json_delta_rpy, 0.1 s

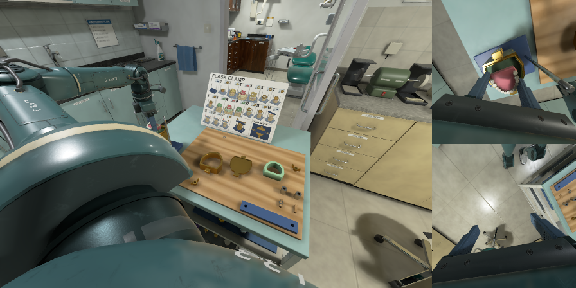R 384 -244 325, 0 0 -100, 0 100 0, 110. L 227 677 147, 0 1 -100, -10 -100 -1, 58. Base. Head 50 40. Camera 83 65 515, 49 59 -65, 77 -64 0

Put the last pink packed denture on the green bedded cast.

{"left": {"position": {"x": 0.0, "y": 0.0, "z": -2.7}, "rotation": {"roll": -0.2, "pitch": -0.2, "yaw": 0.3}, "grip": 0.48}}
